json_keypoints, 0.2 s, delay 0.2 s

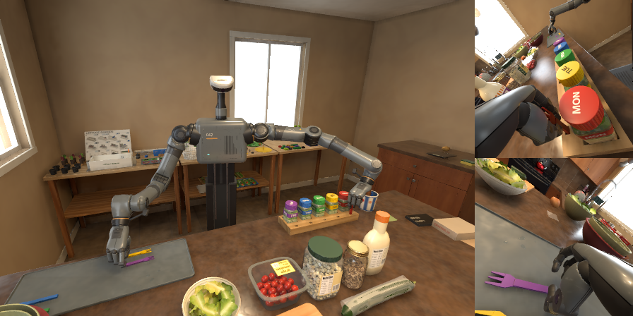R 592 -406 36, 1 1 -100, 100 -2 1, 12, tips 17 26 107, 26 66 109, 6 44 75, -13 40 67. L 366 668 85, -2 -2 -100, -51 86 -1, 0, tips 17 -35 124, 24 -56 125, 6 -45 63, -14 -43 56. Base. Camera 1347 -64 701, -94 11 -32, 12 99 1
{"right": {"points": [590.8, -407.5, 155.9, 576.0, -406.0, 35.8, 608.4, -406.7, 36.1], "thumb": [17.3, 26.1, 107.2], "index": [25.7, 66.1, 108.7], "middle": [5.6, 43.9, 75.4], "ring": [-13.1, 40.2, 66.6]}, "left": {"points": [368.4, 670.5, 205.1, 361.4, 676.8, 85.0, 371.6, 659.6, 85.2], "thumb": [17.2, -34.7, 123.7], "index": [24.3, -56.2, 124.9], "middle": [5.6, -45.0, 62.9], "ring": [-13.6, -43.0, 56.3]}, "base": [0.0, 0.0, 0.000]}

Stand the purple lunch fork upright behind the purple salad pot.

{"right": {"points": [588.9, -407.0, 145.4, 573.1, -406.1, 25.3, 605.6, -406.5, 25.4], "thumb": [17.2, 26.0, 107.1], "index": [25.7, 66.8, 108.8], "middle": [5.6, 44.0, 75.5], "ring": [-13.2, 40.2, 66.7]}, "left": {"points": [368.5, 671.3, 203.7, 361.4, 677.7, 83.7, 371.8, 660.3, 83.9], "thumb": [21.9, -50.9, 118.5], "index": [22.4, -39.7, 117.8], "middle": [5.6, -45.1, 62.9], "ring": [-13.5, -43.1, 56.4]}}
